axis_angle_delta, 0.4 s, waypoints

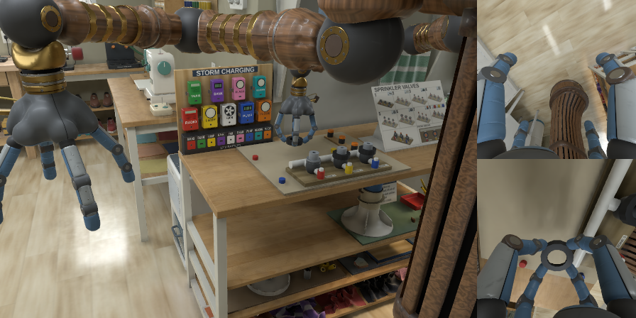R 644 -304 119, 1 0 -100, -67 74 -1, 59, tips 0 -39 179, 40 0 178, 0 40 179, -39 0 179. L 375 624 327, -1 0 -100, 100 -1 -1, 195, tips 0 110 179, 110 0 179, 0 -110 179, -110 0 179. Camera -231 768 639, 68 -60 -41, -66 -75 0

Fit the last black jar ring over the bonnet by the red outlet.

right position: -9.0 2.5 2.4; rotation: -0.01 0.02 1.00 49.3; gripper: 4.5; thumb: 0.0 1.0 -0.4; index: -1.4 -0.1 -0.5; middle: -0.1 -1.4 -0.5; ring: 1.5 0.1 -0.6
left position: 0.0 0.0 0.0
